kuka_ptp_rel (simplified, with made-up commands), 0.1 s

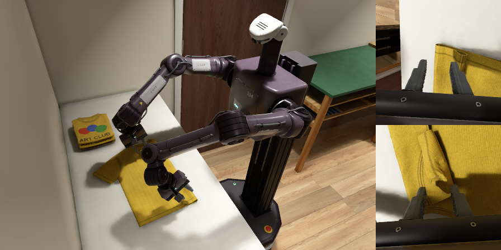R joints 106 2 -142 52 -76 56 35, 557 -158 861, -34 -3 -94, 94 7 -34, 38. L joints 108 5 -145 63 -80 69 40, 473 160 865, -59 -5 -81, 81 6 -59, 36. Torso joints 652. Base. Camera 779 767 1753, -35 -70 -62, -91 42 3

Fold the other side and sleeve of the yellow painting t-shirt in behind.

L: PTP_REL {A1 -0.04, A2 -0.11, A3 0.02, A4 -0.21, A5 -0.30, A6 0.07, A7 -0.28}
